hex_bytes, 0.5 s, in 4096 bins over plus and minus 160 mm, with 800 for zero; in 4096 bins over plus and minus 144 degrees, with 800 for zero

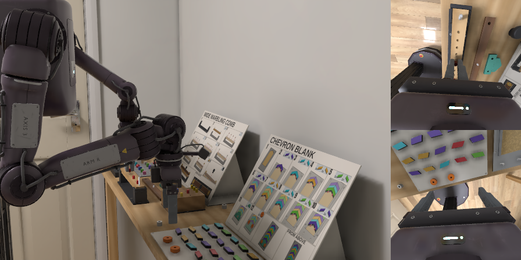R -68 407 1185, 0 100 0, 17 0 -99, 110. L -248 446 1783, 0 100 0, 95 0 33, 8. Base. Camera 531, 0 17 99, 100 1 0

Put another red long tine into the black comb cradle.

8048028028008008000008037FD8737FD7FB800D28800800800
